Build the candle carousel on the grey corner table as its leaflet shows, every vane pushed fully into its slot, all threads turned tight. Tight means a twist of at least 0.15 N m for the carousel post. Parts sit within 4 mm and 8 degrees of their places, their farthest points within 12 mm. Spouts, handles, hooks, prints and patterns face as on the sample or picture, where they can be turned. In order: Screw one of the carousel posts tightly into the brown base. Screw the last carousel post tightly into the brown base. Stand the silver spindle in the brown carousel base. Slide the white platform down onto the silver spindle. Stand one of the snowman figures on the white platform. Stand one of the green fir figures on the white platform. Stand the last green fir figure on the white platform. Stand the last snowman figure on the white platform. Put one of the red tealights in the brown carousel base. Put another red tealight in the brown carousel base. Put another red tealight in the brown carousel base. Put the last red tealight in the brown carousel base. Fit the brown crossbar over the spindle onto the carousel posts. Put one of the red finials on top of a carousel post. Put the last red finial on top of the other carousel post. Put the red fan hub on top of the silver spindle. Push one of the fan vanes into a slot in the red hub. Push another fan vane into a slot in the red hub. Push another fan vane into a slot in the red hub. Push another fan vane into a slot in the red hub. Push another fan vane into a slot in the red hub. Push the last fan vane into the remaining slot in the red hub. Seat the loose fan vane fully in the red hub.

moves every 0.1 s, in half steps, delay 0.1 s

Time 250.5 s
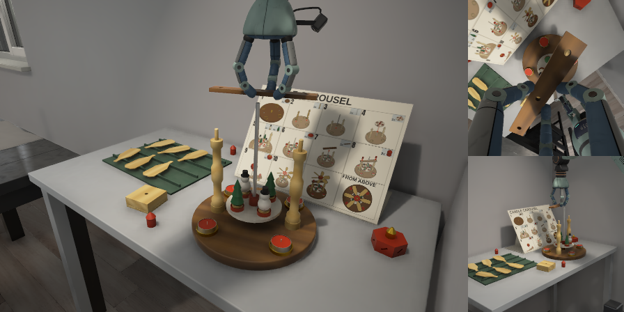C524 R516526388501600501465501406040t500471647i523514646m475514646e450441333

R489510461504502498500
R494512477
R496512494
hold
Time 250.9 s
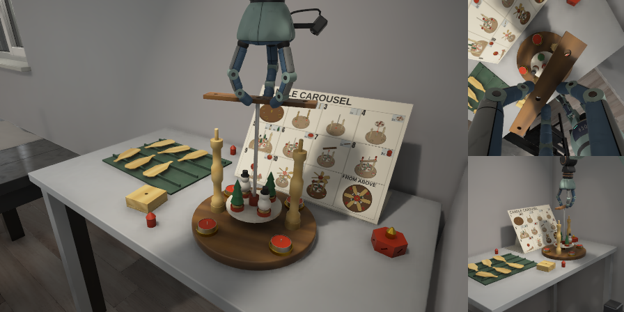C524 R514528381502600503464504407040t500471647i523514646m475514646e448438329

R500502500
R500500500
hold
R500502500
R500512500
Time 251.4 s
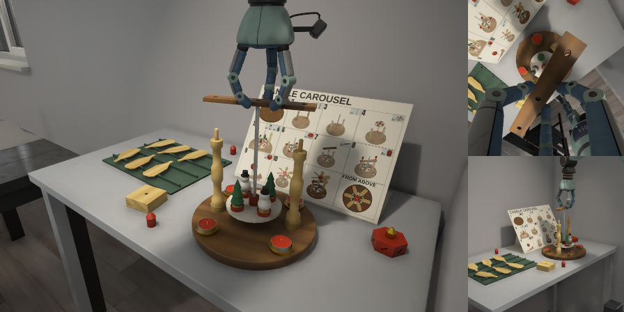C524 R514529381502600503464504407040t500471647i523514646m475514646e448438329

R500524500
R502534502
R502544500
R500544500
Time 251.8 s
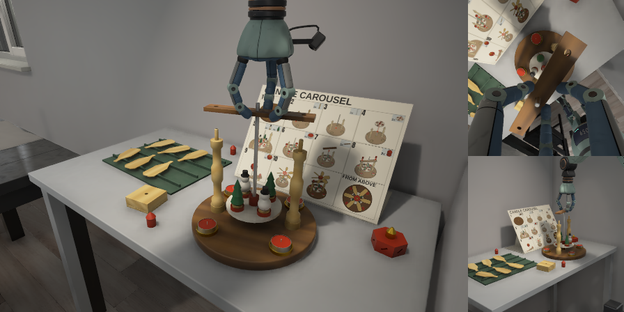C524 R514536381502600503464503407040t500471647i523514646m475514646e450440331

R500538500
R500522500
hold
hold
